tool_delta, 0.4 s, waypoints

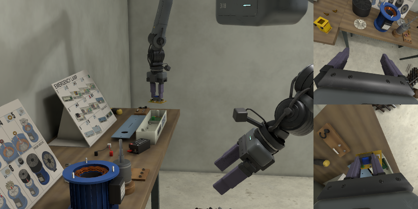R -5 443 2049, 0 100 0, 87 0 -50, 33. L 140 371 859, -70 69 19, 16 -11 98, 94. Base. Camera 1383, 0 23 97, 100 2 0

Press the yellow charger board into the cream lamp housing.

R424548497499500563467 L500500500
